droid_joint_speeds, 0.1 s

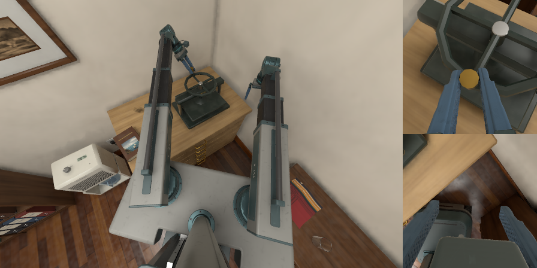R joints 1 103 108 0 -90 -1, 663 -177 928, 0 0 -100, 0 -100 0, 80. L joints 15 176 200 32 -104 69, 775 240 971, -10 -57 -82, -98 18 0, 22. Torso joints 678. Camera 23 15 1608, 43 9 -90, 21 -98 0

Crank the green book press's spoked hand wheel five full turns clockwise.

[0.00, 0.000, -0.001, 0.00, 0.00, 0.00, 0.00, -0.29, 0.014, 0.013, 0.07, 0.16, 0.25, 0.79, 0.000]
